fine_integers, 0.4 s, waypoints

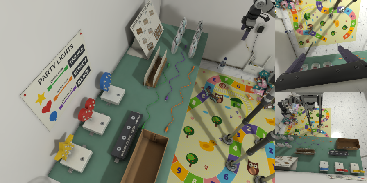R 424 -374 277, 0 0 -100, 0 100 0, 110. Base. Camera 808 884 1105, 16 -57 -80, -96 -28 0
42392,-37386,27734,5,31412,5,11000,0,0,0

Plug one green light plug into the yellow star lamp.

42404,-37374,27727,12,31417,-2,11000,2648,6471,-1
